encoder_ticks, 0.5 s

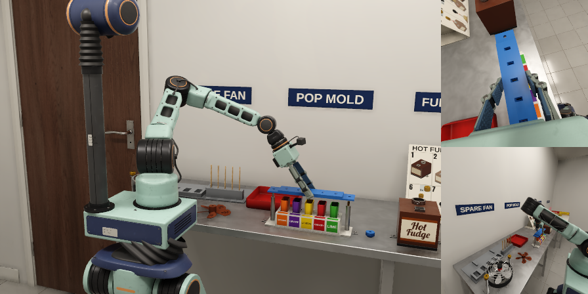R joints -20 60 -77 112 -121 -34 11, 408 -409 140, 0 -58 -82, -100 0 0, 57. Torso joints 336. Base. Camera -1136 -644 615, 92 34 -20, 35 -94 0
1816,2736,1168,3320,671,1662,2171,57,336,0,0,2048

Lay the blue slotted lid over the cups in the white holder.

1814,2746,1172,3319,674,1662,2182,52,336,0,0,2048
